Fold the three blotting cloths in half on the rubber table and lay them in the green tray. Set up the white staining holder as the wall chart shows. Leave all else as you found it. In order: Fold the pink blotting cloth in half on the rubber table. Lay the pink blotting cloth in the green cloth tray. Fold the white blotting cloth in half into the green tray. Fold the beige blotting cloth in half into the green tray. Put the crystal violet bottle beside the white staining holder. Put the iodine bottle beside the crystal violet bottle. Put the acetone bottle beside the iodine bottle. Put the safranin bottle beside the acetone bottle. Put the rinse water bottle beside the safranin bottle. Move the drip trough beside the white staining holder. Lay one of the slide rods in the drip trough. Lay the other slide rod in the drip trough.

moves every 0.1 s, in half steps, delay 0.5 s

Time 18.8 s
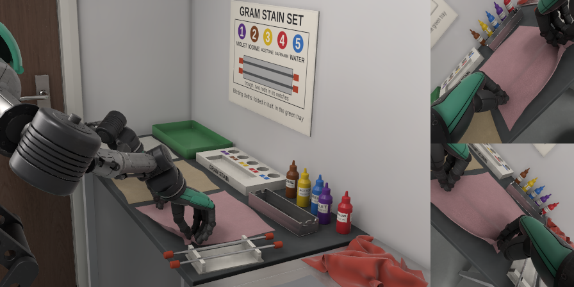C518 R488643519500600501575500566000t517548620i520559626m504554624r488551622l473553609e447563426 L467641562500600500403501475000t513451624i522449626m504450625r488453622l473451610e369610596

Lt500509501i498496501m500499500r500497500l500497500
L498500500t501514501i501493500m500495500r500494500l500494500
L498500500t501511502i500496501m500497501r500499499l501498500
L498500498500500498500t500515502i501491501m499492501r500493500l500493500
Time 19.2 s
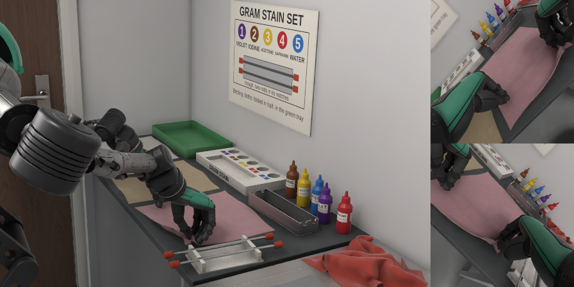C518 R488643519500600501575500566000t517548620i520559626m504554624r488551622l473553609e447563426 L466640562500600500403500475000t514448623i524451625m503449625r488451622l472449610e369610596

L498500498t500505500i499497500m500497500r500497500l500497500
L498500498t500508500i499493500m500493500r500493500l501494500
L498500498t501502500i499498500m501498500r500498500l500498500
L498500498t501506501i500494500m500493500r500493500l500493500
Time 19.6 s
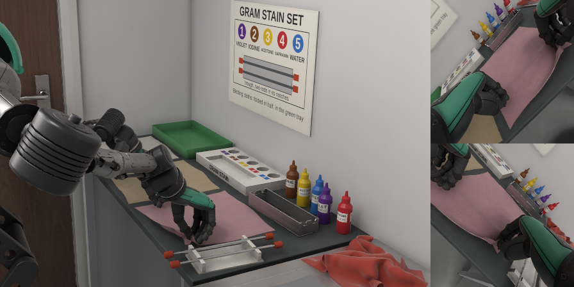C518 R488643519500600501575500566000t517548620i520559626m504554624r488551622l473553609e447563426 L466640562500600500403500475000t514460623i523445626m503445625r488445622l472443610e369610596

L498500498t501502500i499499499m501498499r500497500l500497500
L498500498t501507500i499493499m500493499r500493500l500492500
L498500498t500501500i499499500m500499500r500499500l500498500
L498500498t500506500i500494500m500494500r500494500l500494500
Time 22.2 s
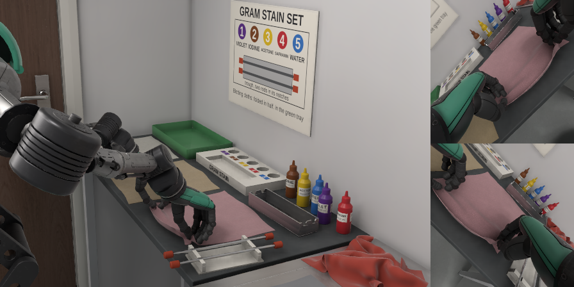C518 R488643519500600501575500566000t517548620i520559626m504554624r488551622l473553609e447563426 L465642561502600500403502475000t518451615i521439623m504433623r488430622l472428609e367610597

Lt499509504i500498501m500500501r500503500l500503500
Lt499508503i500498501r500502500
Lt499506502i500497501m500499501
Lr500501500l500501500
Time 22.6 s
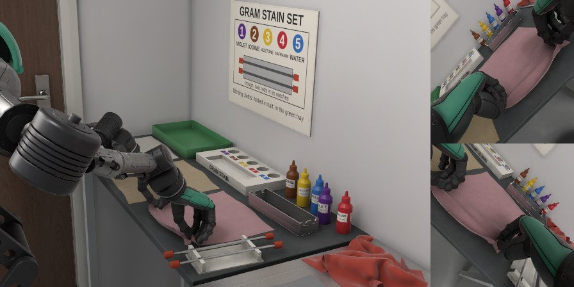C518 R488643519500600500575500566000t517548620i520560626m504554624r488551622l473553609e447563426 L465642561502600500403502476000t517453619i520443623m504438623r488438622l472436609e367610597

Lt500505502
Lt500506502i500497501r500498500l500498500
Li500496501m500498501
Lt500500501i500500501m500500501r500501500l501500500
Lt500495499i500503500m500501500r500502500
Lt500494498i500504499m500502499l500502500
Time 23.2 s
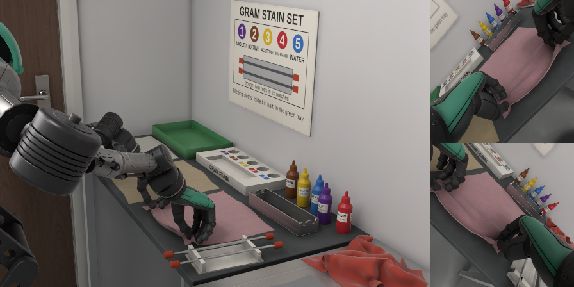C518 R488643519500600500575500566000t517548620i520560626m504554624r488551622l473553609e447563426 L466642561502600500403502475009t516462622i521440624m504438624r488442622l472440609e368610597

Lt501489496i500507498m500504499r500502500l500502500
Lm500504499l500502500
Lt501487495i500509497m500505499
Lt502482491i499513495m500505498l500501500
Lt503479489i499515494m500505498r500501500l500501500
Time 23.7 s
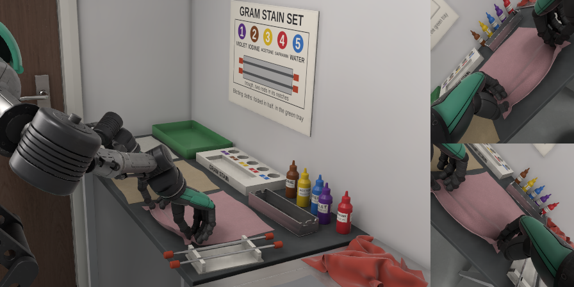C518 R488643519500600500575500566000t517548620i520560626m504554624r488551622l473553609e447563426 L466641561502600500403502475007t516461623i521439625m504438625r488442622l473439609e368610597

Lt503479488i499516493m501505498r500502500l500502500
hold
Lt503480489i500517493
Lm500505498
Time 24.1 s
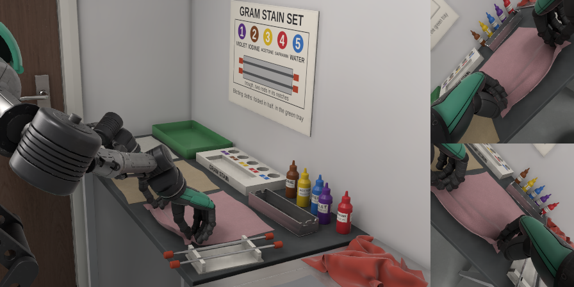C518 R488643519500600500575500566000t517548620i520560626m504554624r488551622l473553609e447563426 L466642562502600500403502475000t516455621i521441624m504442624r488443622l473441609e368610597

Lt503480489i499518493
Lt503480489m500506498r500501500l500501500
hold
hold
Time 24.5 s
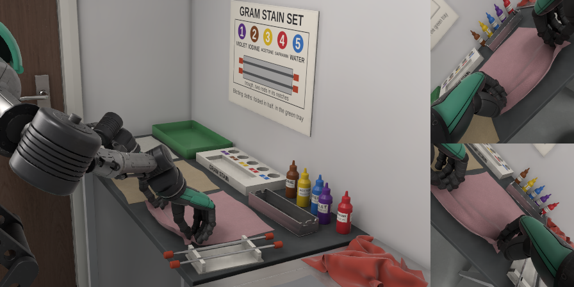C518 R488643519500600501575500566000t517548620i520560626m504554624r488551622l473553609e447563426 L466642561502600500403502475000t516452620i520441624m504444623r488445622l473443609e368610597

Lt503479489i499519493
hold
Lr500501500l500501500
Lt503478488i499520492m500507497
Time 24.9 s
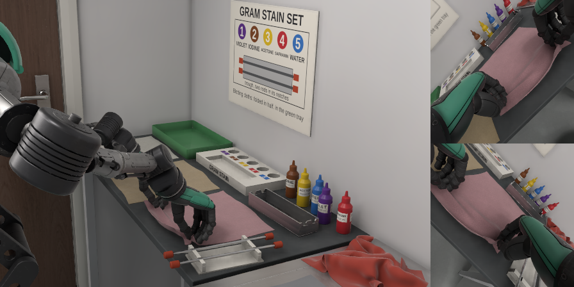C518 R488643519500600500575500566000t517548620i520560626m504554624r488551622l473553609e447563426 L466642561502600500403502475000t516452620i521441625m504445623r488446622l473444609e368610597

R502500500 L500502500r500501500l500501500
R504494501 L502496502r500501500l500501500
R507486503 L506488501m501507497
R508480503 L508480503l500501500
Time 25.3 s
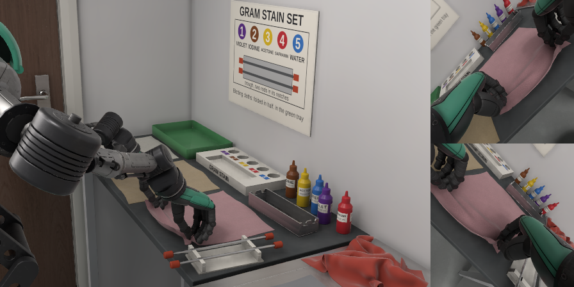C518 R488643519500600500575500566000t517548620i520560626m504554624r488551622l473553609e447563426 L466641561502600500403502475000t516451620i521441625m504444624r488446622l472444609e368610597

R508478503 L511476504t503478487r500501500
R513472506 L513472508
R518468510 L518470510
R520468511 L520468511e529482518
R520470511 L522470511e534476527
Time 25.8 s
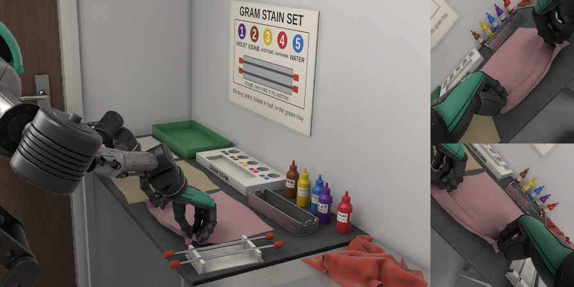C518 R489641520500600500575500566000t517548620i520560626m504554624r488551622l473553609e448563426 L466640562502600500403502475000t516451621i522442625m504445624r488448622l472446609e369610597

R522472513 L524472513e531478520
R526472512 L526472512
R526472514 L526470512
R526474512 L526474512
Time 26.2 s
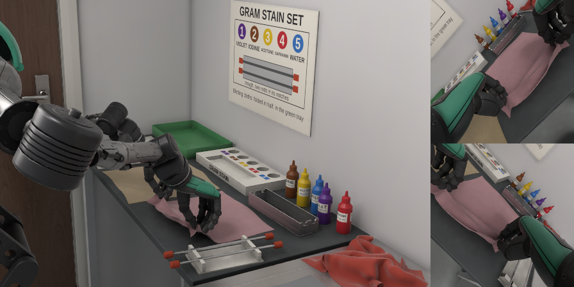C518 R491636521500600500575500566000t517548620i520560626m504554624r488551622l473553609e448562427 L469635563502600500403502476000t516451621i522442626m504445624r488448622l472446609e371609597

R528478514 L529478516
R531482516 L531484518
R533484517e517496522 L533486515
R529486516 L530486514
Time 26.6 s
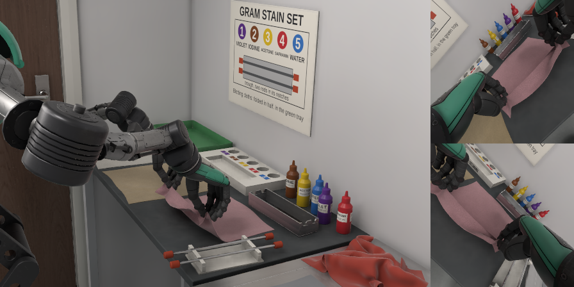C518 R497630524500600500575500566000t517548620i520560626m504554624r488551622l473553609e451561429 L475628566502600500403502475000t516451621i522442626m504445624r488449622l472446609e379604601

R517490508 L518490510
hold
R500498500
hold
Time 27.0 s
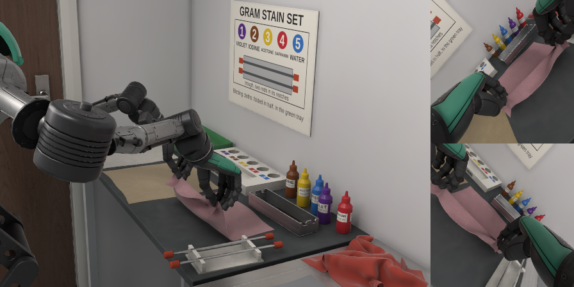C518 R503626527500600500575500566000t517548620i520560626m504554624r488551622l473553609e454561433 L481624569502600500403502476000t516451621i522442626m504445624r488449622l472446609e384601600

hold
hold
R513506506 L513506506
R526512512 L526512512
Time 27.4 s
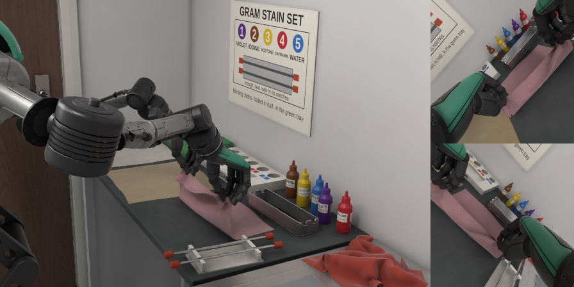C518 R506624528500600500575500566000t517548620i520560626m504554624r488551622l473553609e455560435 L484623571502600500403502475000t516451621i522442626m504445624r488449622l472446609e385600600

R535514517 L533514515
R535514519 L533514517
R533518517 L529518516
R528522514 L526524512
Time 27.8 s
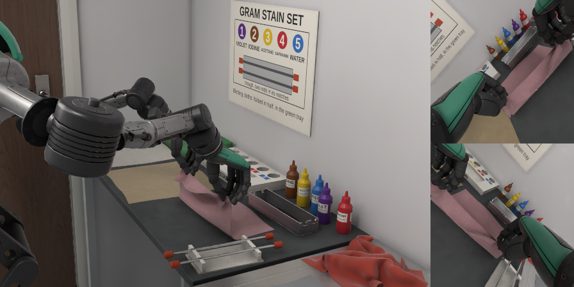C518 R506624528500600500575500566000t517548620i520560626m504554624r488551622l473553609e455560435 L484623571502600500403502476000t516451621i522442626m504445624r488449622l472446609e385600600

R524524513 L524526513
R524526513 L524524513
R522528511 L522526511
R520530509 L518530510
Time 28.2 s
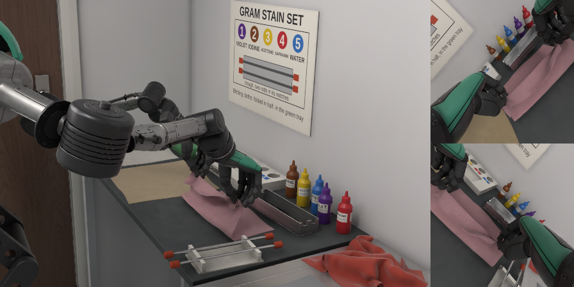C518 R514628532500600500575500566000t517548620i520560626m504554624r488551622l473553609e458563441 L491627574502600500403502476000t516451621i522442626m504445624r488449622l472446609e389598599

R517530508 L515530508
R515528506 L513528508
R509518505 L509516505
L502506502
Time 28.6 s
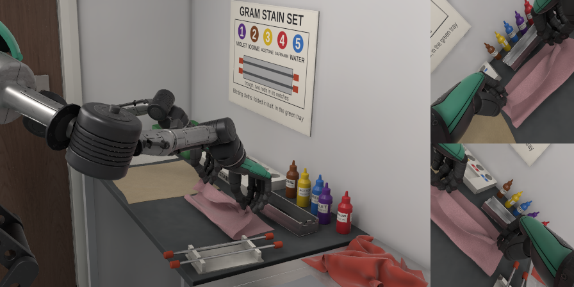C518 R519634535500600500575500566000t517548620i520560626m504554624r488551622l473553609e460566447 L496632577502600500403502475000t516451621i522442626m504445624r488449622l472446609e391597597

hold
hold
hold
R502498500 L502498500t503478488
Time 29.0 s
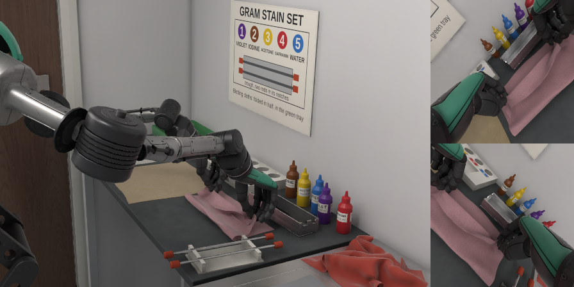C518 R522639536500600500575500566000t517548620i520560626m504554624r488551622l473553609e461568450 L499638578502600500403502475000t516451621i522442626m504445624r488449622l472446609e392596596

Rt501514493i500483494m500496498r500502500l500502500 Lt502486493i498515494m500504498r500498500l500498500
R502498502t499499501i501493498m500501500r500506500l500506500 L502498500t500502500i498506498m500499500r500494500l500494500
R502498502t498488504i501499499m500505501r500508500l499508500 L502498502t499512503i499501499m500497501r500493500l500493500
R502496502t498483504i500503499m500508501r500508500l499509500 Lt499518504i499496500m500492502r500492500l500493500
Rt498486503i500501500m500504501r500503500l500504500 L502498502i500498500m500495501r500496500l500496500
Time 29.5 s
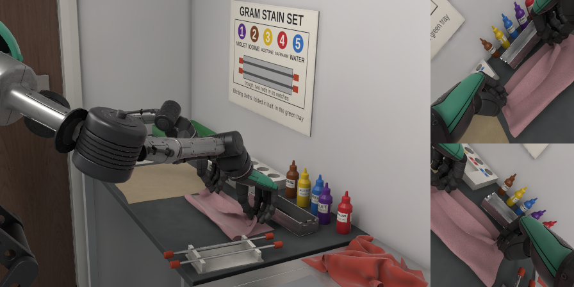C518 R522639536500600500575500566000t517548620i520560626m504554624r488551622l473553609e461568451 L499638578502600500403502475000t516451621i522442626m504445624r488449622l472446609e392596596

R502498500t499490500i500506500m500506500r500506500l501506500 Lt500511501i500493500m500493500r500493500l500494500
R502498500t500498500i500502500m500502500r500503500l501502500 L502498502t500502500i500498500m500498500r500497500l500497500
R502498502t500496500i500506500m500506500r500507500l500506500 Lt500504500i500494500m500495500r500494500l500494500
R502496502t500499500i500503500m500502500r500503500l500503500 L502496502t500502500i500497500m500498500r500497500l500497500
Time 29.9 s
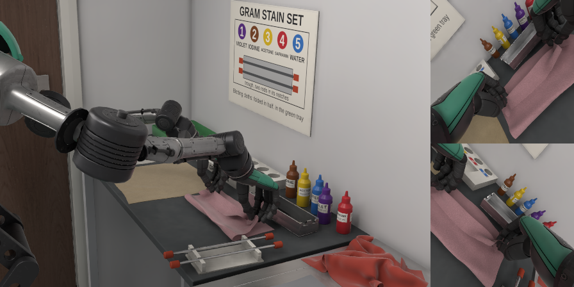C518 R522639537500600500575500566000t516544622i521558626m504556625r488557622l472559609e461568451 L500638579502600500403502475000t515455621i521442625m504444624r488444622l472441609e393596596

R502490502t500495500i500506500m500505500r500506500l500506500 L502490500t500505500i500494500m500495500r500494500l500494500
R500482502t500498500i500502500m500501500r500501500l500502500 L502482500t500502500i500498500m500498500r500498500l500498500
R500478500t500494500i500505500m500505500r500505500l500505500 L500476500t500505500i500495500m500494500r500495500l500495500
R502478500t500498500i500501500m500502500r500502500l500502500 L500476502t500502500i500498500m500498500r500498500l500498500
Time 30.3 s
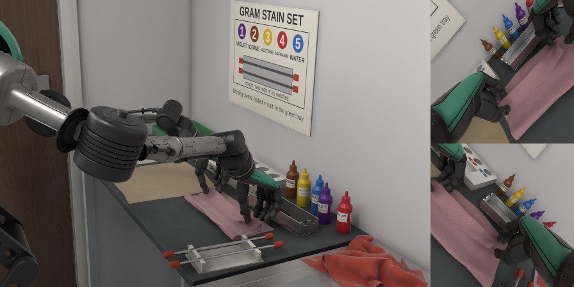C518 R523639537500600500575500566019t515529624i521563625m504563625r488563622l473566609e461568451 L500637579502600500403502475019t515471624i521437625m504436625r488436622l472435609e393596596

R502478500t500494500i500505500m500506500r500506500l500505500 L502478502t500506500i500495500m500495500r500495500l500494500
R500478500t500498500i500502500m500502500r500502500l500502500 L500478502t500503500i500498500m500498500r500498500l500498500
R489478496t500495500i500505500m500505500r500504500l500505500 L491478495t500505500i500496500m500495500r500496500l500496500
R476476489t500498500i500502500m500502500r500501500l500502500 L480478491t500502500i500498500m500498500r500498500l500498500
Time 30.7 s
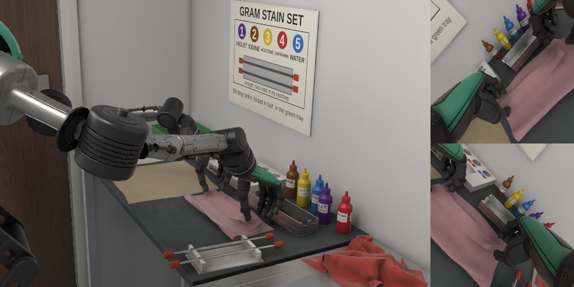C518 R523637537500600500575500566027t515526624i521568625m504568625r488569622l473571609e461568451 L501636579502600500403502475028t515474624i521431625m504432625r488431622l472429609e394595596

R469476484t500496500i500504500m500504500r500504500l500504500 L476478487t500504500i500496500m500496500r500496500l500496500
R469478484 L476478487
R480488491 L485486492500500502500e496500511
hold
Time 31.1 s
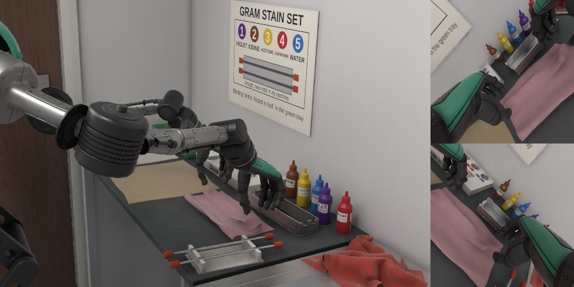C518 R524632537500600500575500566037t515521624i521573625m504573625r488574622l473575609e461566450 L501630579502600500403502475037t515479624i521427625m504427625r488426622l472424609e394594597

L500500502
hold
R500500500 L498500498
R496510499496498503500 L493510497499500504500
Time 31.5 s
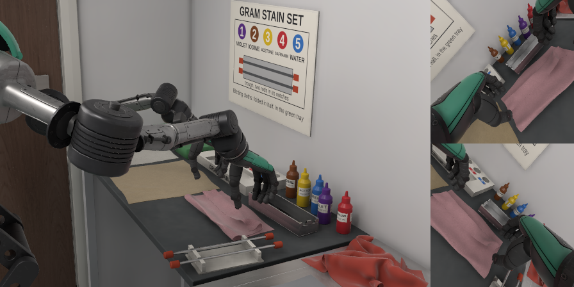C518 R518628534500600500575499566044t514518624i521576625m504577625r488577622l472579609e460564445 L497626577502600500403502475045t515483624i521423625m504423625r488423622l472421609e392596598

R493522497493498507500 L491522495497500510500
R492530497493500509500 L489530494498500512500
R493530497493500509500 L489530494498500512500
R492530497493500509500 L487530494498500512500
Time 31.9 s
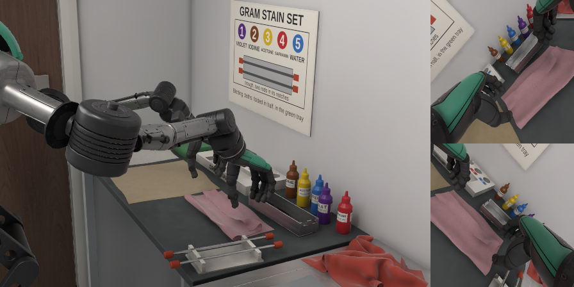C518 R518627534500600500575500566045t514517624i521577625m504577625r488578622l472580609e460564444 L496626577501600500403501475046t515483624i521423625m504423625r488422622l472420609e392595599

R492528497493500507500 L489528496497500510500
R496526499 L493524497497500507500
R498520500 L498520498
R500518500 L500518500
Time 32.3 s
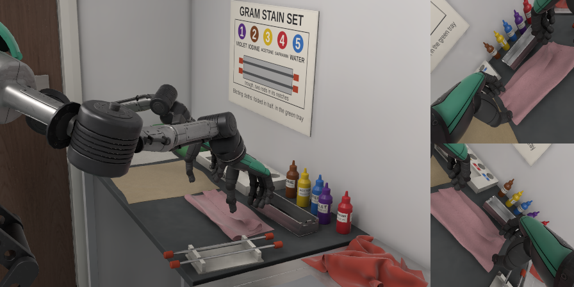C518 R517631533496600497575505566045t514517624i521577625m504577625r488578622l472580609e460565446 L494630576496600499403496476046t515483624i521423625m504422625r488422622l472420609e393595598

R500516500 L500518500
R507510503498500500500 L505512503
R511504506 L511504506
R515500508500500500500 L515498508
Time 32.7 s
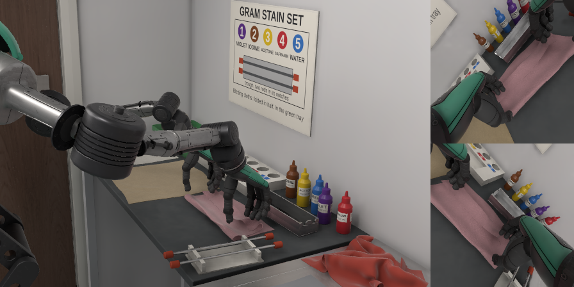C518 R515637533491599492574512566045t514517624i521577625m504577625r488578622l472580609e461566448 L492636575489599497404488476046t515483624i521423625m504422625r488422622l472420609e393596596

R515500508 L515498508
R515498506 L515500508
R513498508 L517500508
R513498508 L517498508
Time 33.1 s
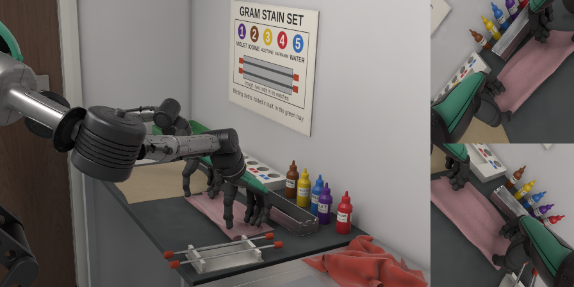C518 R516640533491599492574512566045t514517624i521577625m504577625r488578622l472580609e461568450 L492639575488599497404488476046t515483624i521423625m504422625r488422622l472420609e393596595

R515498508 L515498508
R515500508 L515500508
R515500508 L515500508
R515500506 L515500508
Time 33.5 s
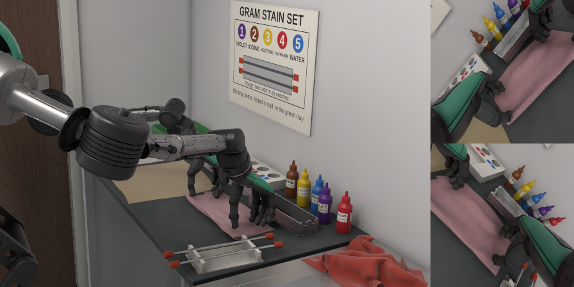C518 R519641535491599492574512566045t514517624i521577625m504577625r488578622l472580609e462568453 L496639577488599497404488476046t515483624i521423625m504423625r488422622l472420609e396594595

R515500506 L515500508
R513500508 L515500508
R513496508 L513498508e515480506
R511486506 L511486506e514478514
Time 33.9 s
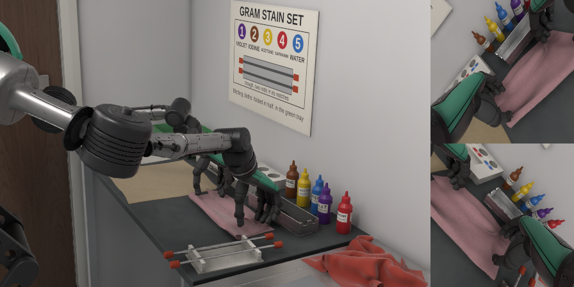C518 R522641536491599492574512566045t514517624i521577625m504577625r488578622l472580609e463568456 L499639578488599497404488476046t515483624i521423625m504422625r488422622l472420609e399592594

R507474505m500501500 L509474505e508482515
R500468498505500495500 L498468500501500494500
R493466493509500491500 L492466497504500487500
R487466492510500488500 L487466494504500485500
